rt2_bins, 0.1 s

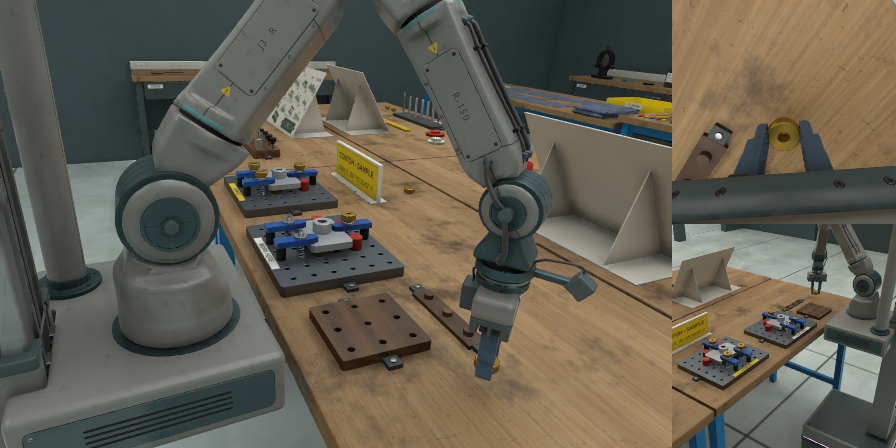R 426 -206 49, 1 0 -100, -79 -62 -1, 30. Base. Camera 10 -590 460, 40 83 -39, 91 -42 3

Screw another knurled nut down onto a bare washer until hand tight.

0 125 140 142 128 128 159 255 128 128 128
